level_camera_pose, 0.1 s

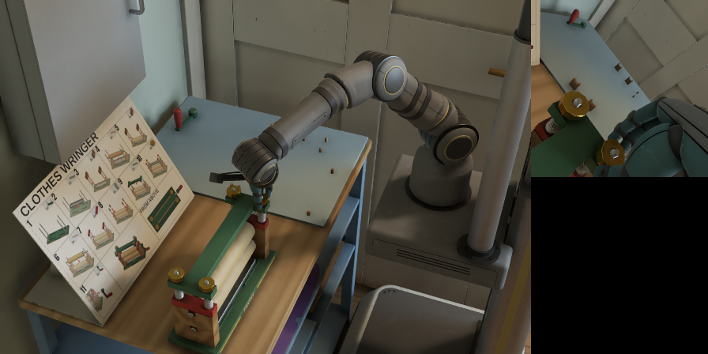R -18 1063 1178, 0 100 1, 22 -1 98, 24, tips 13 20 104, 18 57 106, 3 55 105. Base. Camera 1249, -1 65 76, 100 1 0
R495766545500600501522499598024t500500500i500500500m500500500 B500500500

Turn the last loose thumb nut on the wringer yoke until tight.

R495766545499600501466499594027t500498500m500501500
